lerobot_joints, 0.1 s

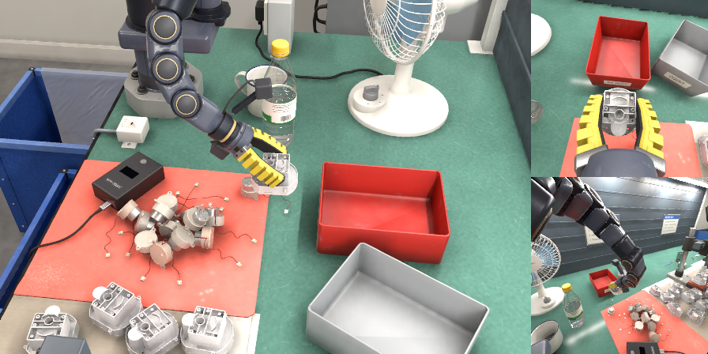R joints -3 14 -29 30 -54 -26 -149, 335 275 126, -2 77 -64, 100 1 -1, 41. Camera 1007 341 724, -73 -9 -68, -12 99 0
{"j1.pos": -3.2, "j2.pos": 14.0, "j3.pos": -29.0, "j4.pos": 29.6, "j5.pos": -54.3, "j6.pos": -26.2, "j7.pos": -148.8, "grip.pos": 47}

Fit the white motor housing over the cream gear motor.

{"j1.pos": -2.2, "j2.pos": 14.7, "j3.pos": -29.3, "j4.pos": 31.2, "j5.pos": -56.7, "j6.pos": -28.0, "j7.pos": -158.9, "grip.pos": 32}
